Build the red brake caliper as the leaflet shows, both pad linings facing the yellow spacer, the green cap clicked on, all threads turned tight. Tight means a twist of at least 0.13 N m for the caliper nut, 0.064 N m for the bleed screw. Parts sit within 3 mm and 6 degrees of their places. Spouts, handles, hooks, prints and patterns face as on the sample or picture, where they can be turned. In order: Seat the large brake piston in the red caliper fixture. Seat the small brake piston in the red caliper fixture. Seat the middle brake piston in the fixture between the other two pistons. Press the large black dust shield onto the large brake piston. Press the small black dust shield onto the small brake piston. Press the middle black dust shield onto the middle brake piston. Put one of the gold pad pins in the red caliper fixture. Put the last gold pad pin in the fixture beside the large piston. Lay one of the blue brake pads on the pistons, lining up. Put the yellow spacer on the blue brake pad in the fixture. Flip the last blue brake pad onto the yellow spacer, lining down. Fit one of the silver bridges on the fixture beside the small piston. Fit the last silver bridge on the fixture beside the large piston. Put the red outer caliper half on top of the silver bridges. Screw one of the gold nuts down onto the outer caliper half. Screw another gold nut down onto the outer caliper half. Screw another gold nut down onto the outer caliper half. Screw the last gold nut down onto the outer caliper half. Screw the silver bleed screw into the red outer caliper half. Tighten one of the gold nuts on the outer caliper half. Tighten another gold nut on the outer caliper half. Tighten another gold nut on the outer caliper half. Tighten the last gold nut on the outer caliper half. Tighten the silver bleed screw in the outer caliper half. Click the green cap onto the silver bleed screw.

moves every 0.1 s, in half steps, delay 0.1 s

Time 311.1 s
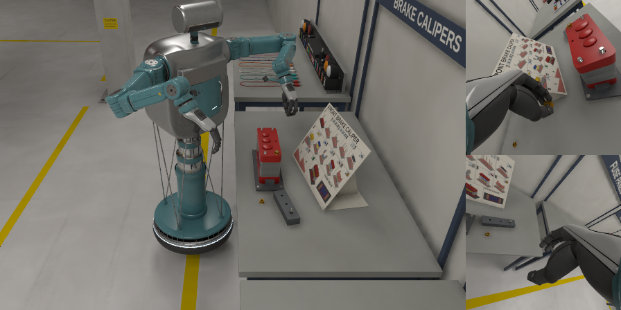C532 R481684571500600500582500443059t515510625i524584625m506584625e402664614 L568716706501600500446500584010t514468624i524444626m507441625e573664799

L410470453500442500500e524472345
L416486438500442500500e505476314
L423496423502440501500e480482301
L429502417500446503500e459472321
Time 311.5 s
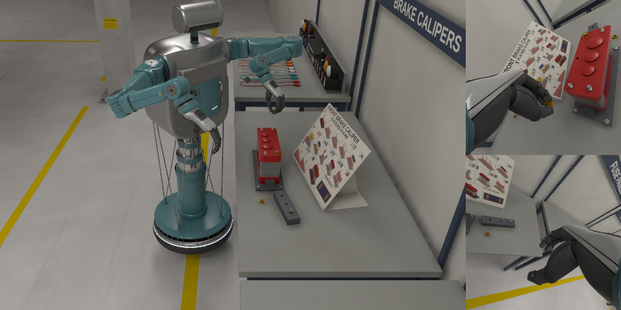C532 R481684571500600500582500443059t515510625i524584625m506584625e402664614 L548710692500600500413500550010t514468624i524444626m507441625e576658758

L438506421500458500500e446450356
L456514437498474499500e446454397
L473526461500488500500e464478440
L488528482e484498474
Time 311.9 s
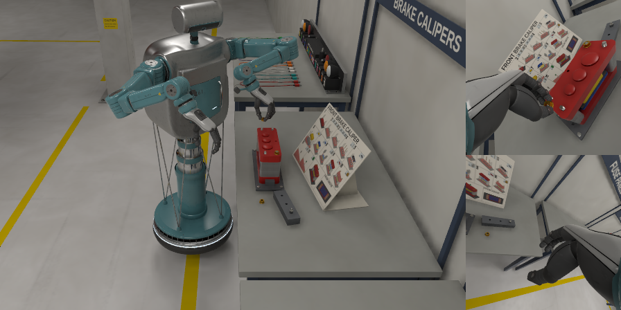C532 R481684571500600500582500443059t515510625i524584625m506584625e402664614 L538713679501600500405501530010t514468624i524444626m507441625e566651735

Lt502489497i498505498m499505498
Lt502491497m499504498
Li499505498
hold
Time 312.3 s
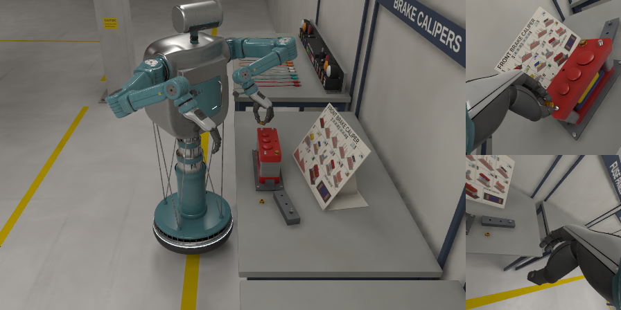C532 R481684571500600500582500443059t515510625i524584625m506584625e402664614 L538715679500600500405500530010t515468624i524444626m506442625e566651734

hold
L500500500
L498506499498500499500
L500518497
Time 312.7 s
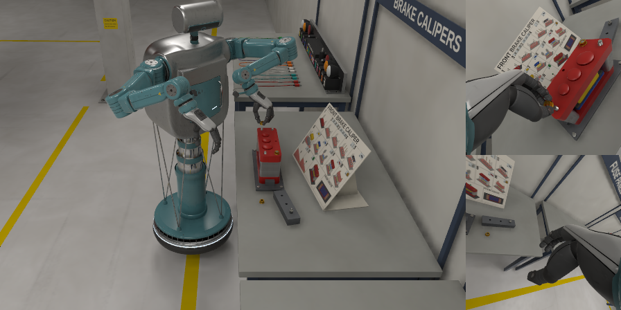C532 R481684571500600500582500443059t515510625i524584625m506584625e402664614 L538716678500600500405500530010t515467624i525444625m506442625e566651734

L498524499498500499500
L500520500
L500512500
L500506503
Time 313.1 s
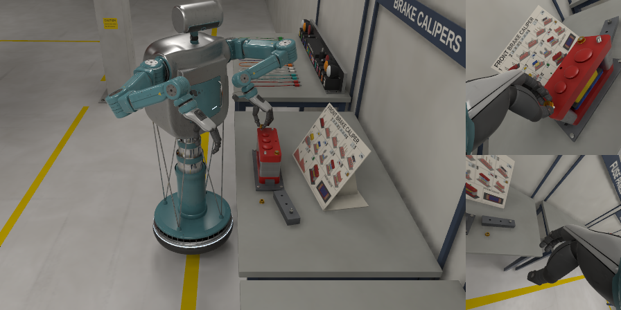C532 R481684571500600500582500443059t515510625i524584625m506584625e402664614 L538720678501600499405501530010t515467624i525444625m506442625e565654733

L502502501
L503500500
L502500497
L501500496
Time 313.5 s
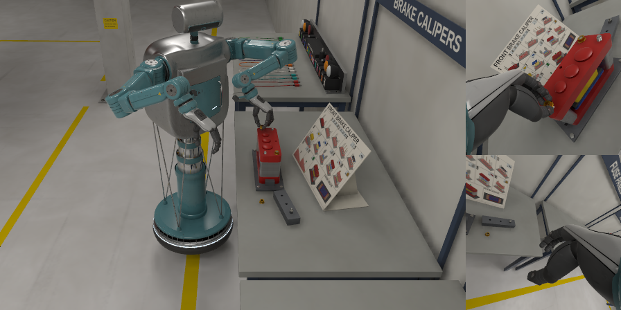C532 R481684571500600500582500443059t515510625i524584625m506584625e402664614 L538720678501600499405501530010t515468624i525444625m506442625e566654733

L498502496
L496502499
L496502502
L498500503
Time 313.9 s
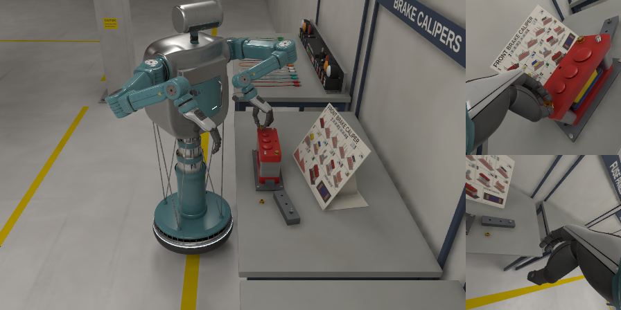C532 R481684571500600500582500443059t515510625i524584625m506584625e402664614 L537720678501600499405501530010t515467624i525444625m506441625e565654733

L499500504
L502500504
L503504502t500492498
L501506498
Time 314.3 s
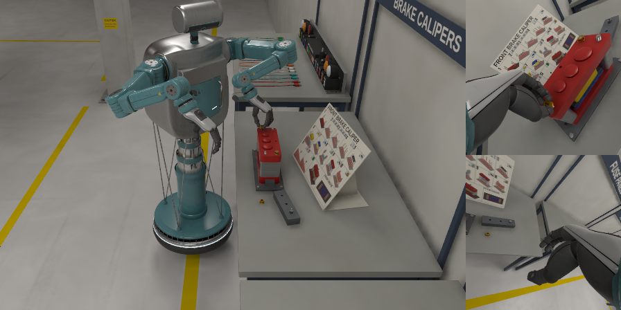C532 R481684571500600500582500443059t515510625i524584625m506584625e402664614 L538720678501600499405501530010t515467624i525444625m506441625e566654733

L500506497
hold
L500502500
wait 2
L500502500499528502500t501489497i498506498
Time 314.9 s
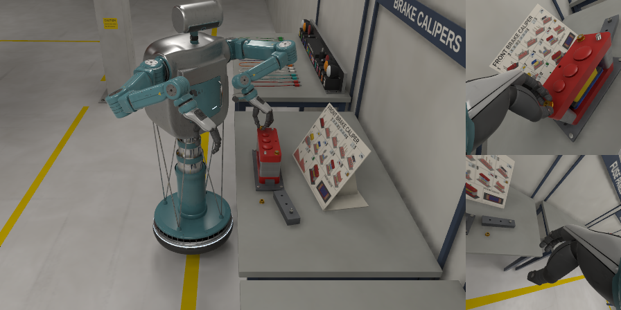C532 R481684571500600500582500443059t515510625i524584625m506584625e402664614 L538721678501600499405501530010t514468624i525444625m506442624e566655733

L500502500499560502500t501488496m500505498e527488551
L500502500500584500500t501487496i498506498
L500502500500596500500
L500502503500600500500e533494592
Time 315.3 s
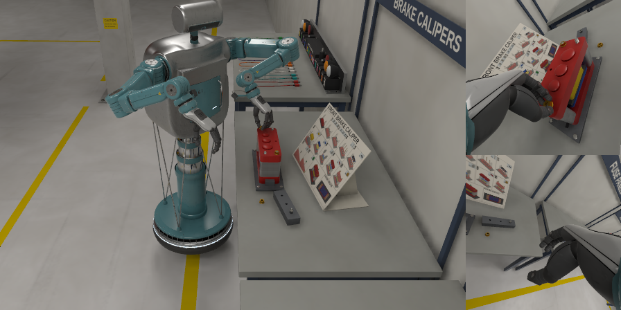C532 R481684571500600500582500443059t515510625i524584625m506584625e401664614 L537721678500600499427501568009t514467624i524444625m506441624e572653747

L500502503500600500500
L500502503500590500500e516488570
L502502501500576500500
L502502501500546500500
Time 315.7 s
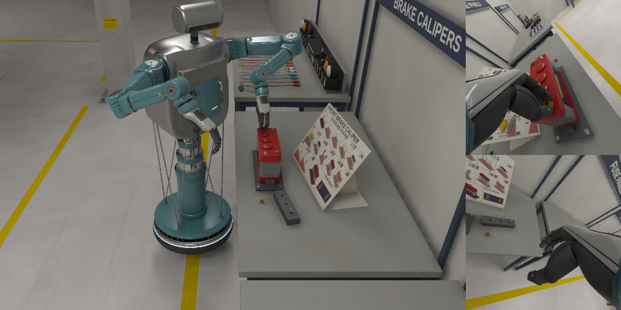C532 R481684571500600500582500443059t515510625i524584625m506584625e402664614 L537721678499600499485501599009t515467624i524444625m506441625e576650761

hold
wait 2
Lt500494499i499504499m500503499
Lt500501500i500501500m500501500
L502502501500500500500i500499500m500499500
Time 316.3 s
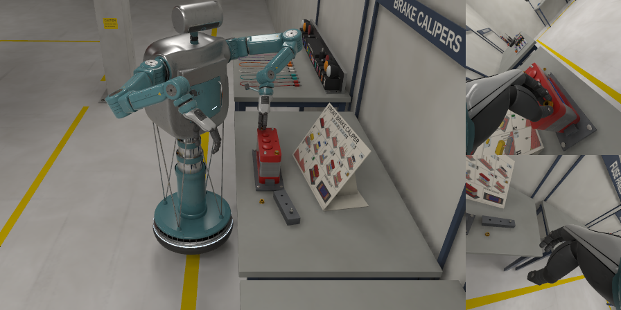C532 R481684571500600500582500443059t515510625i524584625m506584625e402664614 L537721678499600499499501600012t515468624i525443626m506440625e576650762

Lt500502500i500498500m500498500
Lt500502500i500498500m500497500
Lt500503500i500497500m500497500
Li499496500m500496500
Lt500501500m500498500
Li499497499
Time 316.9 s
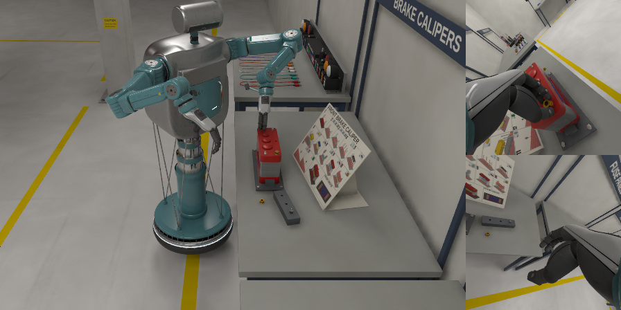C532 R481684571500600500582500443059t515510625i524584625m506584625e402664614 L538721679499600499499501600018t515471624i524439626m506436625e576650762

Lt500499500
L486498500i501500500
L460496498501500498500i501499500
L464496489t500501500i500497500m500499500
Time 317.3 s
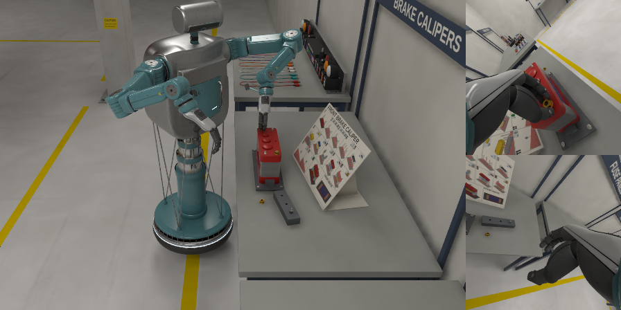C532 R481684571500600500582500443059t515510625i524584625m506584625e402664614 L536721679499600499499501600019t515470624i524437625m506436625e575650760

L501498471m501499500
L543500474
L565502495e505494528
L563500518t496499500e506490543
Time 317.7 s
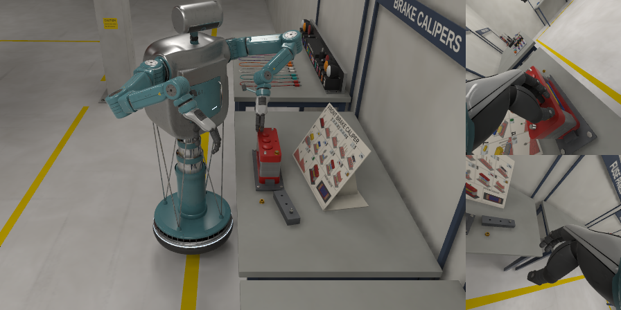C532 R481684571500600500582500443059t515510625i524584625m506584625e402664614 L536721675499600500499500600024t523474624i524434625m506435625e575650759

L546500535
L497502539t495495499
L452500532t499499500
L435500508
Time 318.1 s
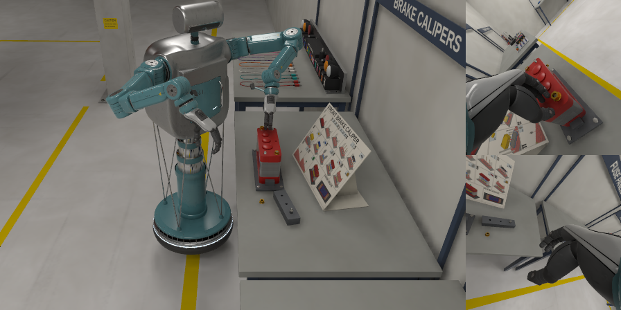C532 R481684571500600500582500443059t515510625i524584625m506584625e402664614 L542721681500600499499501600023t515472624i524432625m507435625e576650766

L431502483i500507499
L453502469i500508499
L503500461i500502500
L545502471e496492495
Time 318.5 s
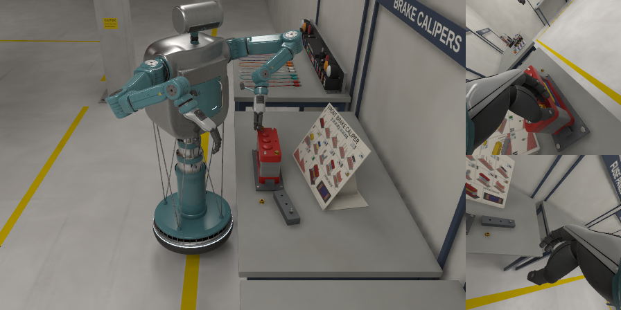C532 R481684571500600500582500443059t515510625i524584625m506584625e402664614 L532721677500600499499501600022t515472624i524436625m507434625e575650757

L566502493
L563500515
L543500536t491495499
L495502541t496495499
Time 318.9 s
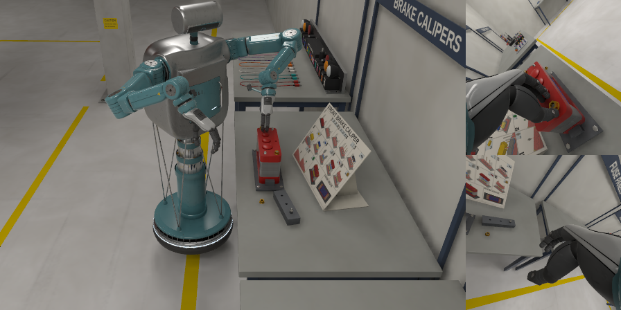C532 R481684571500600500582500443059t515510625i524584625m506584625e402665614 L543721677500600499499501600024t516474625i524435625m507435625e576650764

L454500531t499498499
L435500508
L428502483
L453502469i500507499e489494443
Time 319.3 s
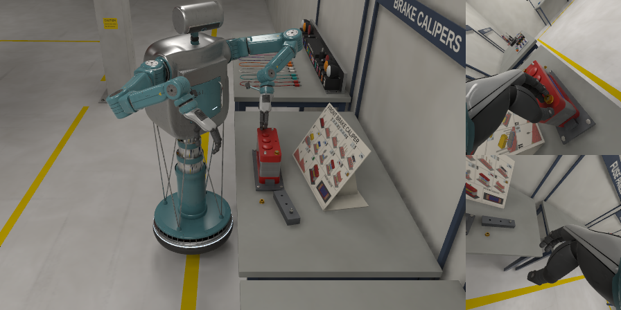C532 R481684571500600500582500443059t515510625i524584625m506584625e402665614 L536721681500600499498501600025t515471624i524432626m506430626e576651761

L505500459t500501501i500501500
L546500469
L566502493
L563500518
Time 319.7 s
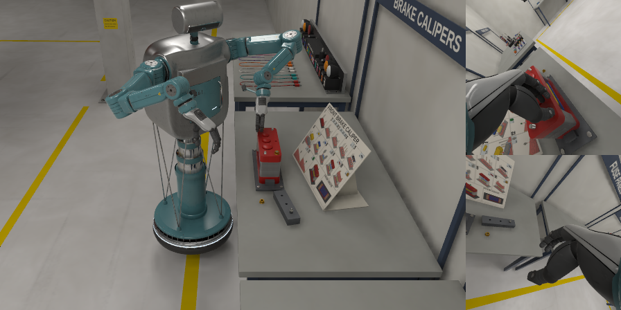C532 R481684571500600500582500443059t515510625i524584625m506584625e402664614 L537721675499600500499500600025t523475625i524435625m507435625e575650759

L543502536t491495499
L495502541t495495499
L452498530t499498499e499498502
L434498507
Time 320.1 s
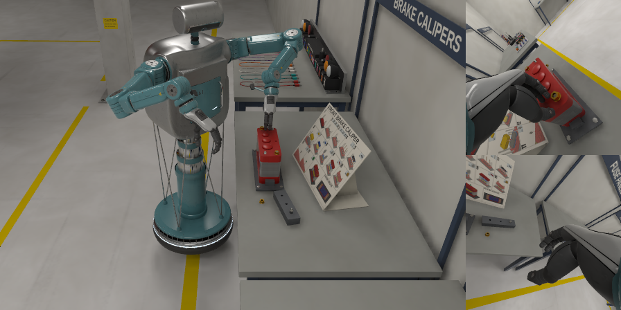C532 R481684571500600500582500443059t515510625i524584625m506584625e402664614 L542721681500600499498501600023t515472625i524433626m507435625e576650766

L428502483t501500500
L459504468i500507498
L506500460i500502499m500504499
L545500471m500501500
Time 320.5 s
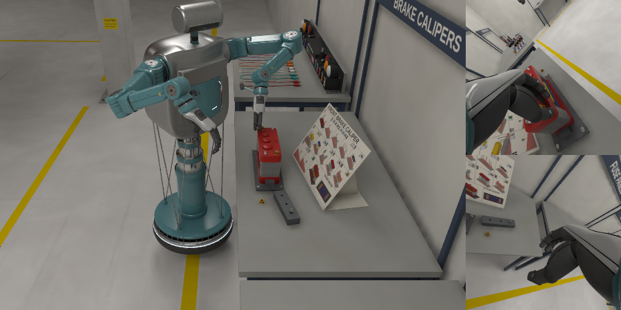C532 R481684571500600500582500443059t515510625i524584625m506584625e402664614 L532721677500600499499501600022t515472624i524436625m507434625e575650757

L566500493i500499501
L562500517e505492541
L544502534t491496499
L497502539t494495499
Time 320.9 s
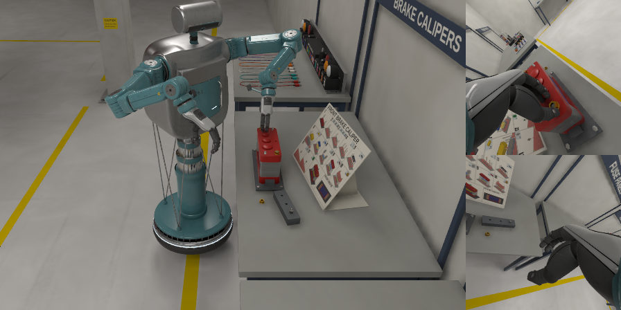C532 R481684571500600500582500443059t515510625i524584625m506584625e402664614 L542721676500600499499501600026t519476625i524435626m506435625e575650761

L452500532t498499500
L435500508t499500500
L430502484i500506498
L462502478i500507498
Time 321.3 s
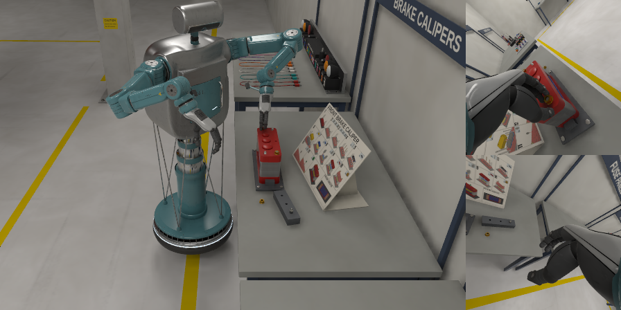C532 R481684571500600500582500443059t515510625i524584625m506584625e402664614 L536721681500600499498501600025t515472625i524432626m506431626e576651761

L518500486i500501499
L542500496
L529500501
hold
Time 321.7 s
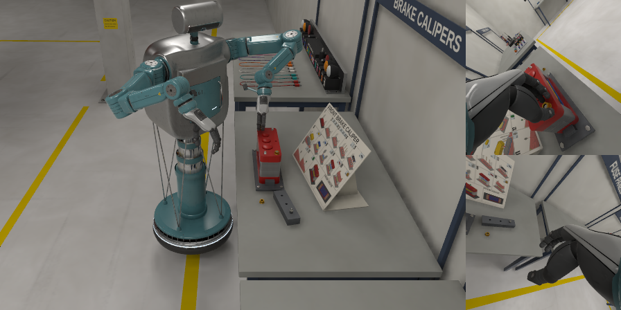C532 R481684571500600500582500443059t515510625i524584625m506584625e402664614 L537721678500600499499501600022t515472624i524435625m506435625e576651761

L498500499
hold
hold
hold
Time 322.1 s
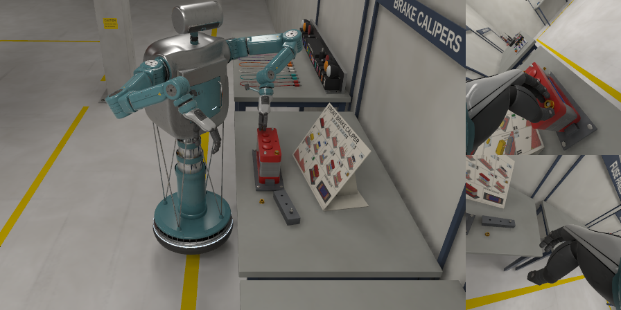C532 R481684571500600500582500443059t515510625i524584625m506584625e402664614 L538721678500600499499501600022t515472624i524435625m507435625e576651761

L498500499
Le498492496
hold
hold
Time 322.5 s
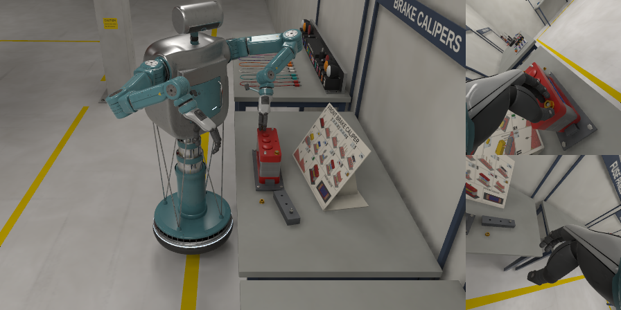C532 R481684571500600500582500443059t515510625i524584625m506584625e402665614 L538721678500600499499501600022t515472624i524435625m507435625e575650761

hold
L471500499
L451502497501500498500
L478502482
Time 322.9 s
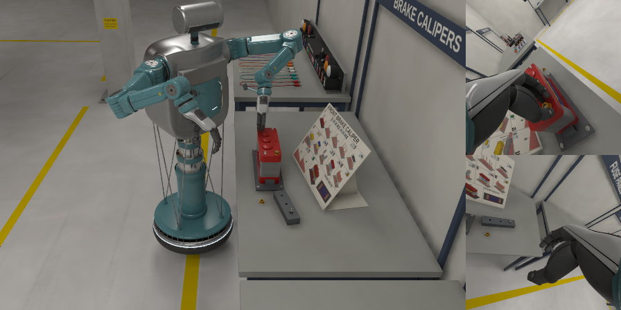C532 R481684571500600500582500443059t515510625i524584625m506584625e402665614 L533721678500600500499500600022t515472624i524435625m507435625e575650758

L524500470
L557500482
L567500506
L555500529t492497499e507494549
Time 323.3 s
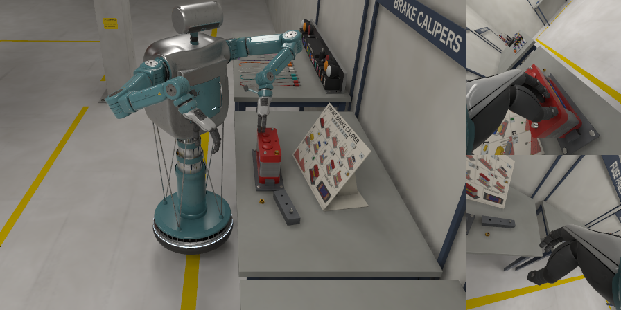C532 R480684571500600500582500443059t515510625i524584625m506584625e402665614 L539721676500600500499500600028t524478625i524435625m507435625e575650759

L525500540t490493499
L473502537
L440500521t500499500
L430502494i500502500
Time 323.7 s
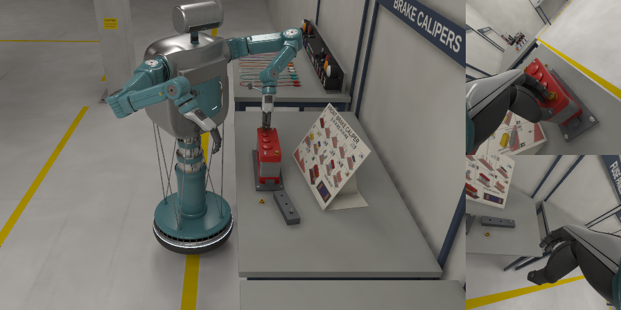C532 R481684571500600500582500443059t515510625i524584625m506584625e402664614 L539721681501600499498501600025t514471624i524428626m506434625e576650764

L443502474i500508499
L480502463
L526500460i500501500e496494482
L558502480e502494514
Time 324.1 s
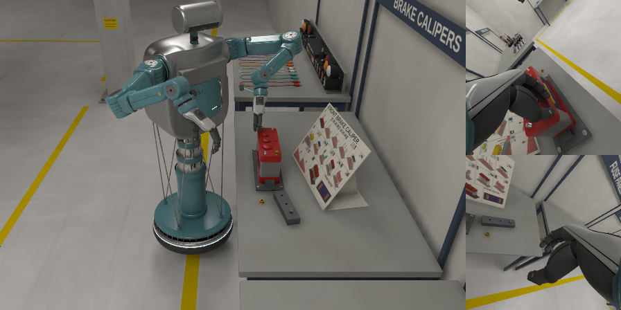C532 R481684571500600500582500443059t515510625i524584625m506584625e402664614 L533722676501600500499500600021t515471624i524435625m507435625e575651756

L567500506i500499500e507490539
L555500529e509494553
L528500540t490494499m500499500e509502553
L474502536t496497499e505508523
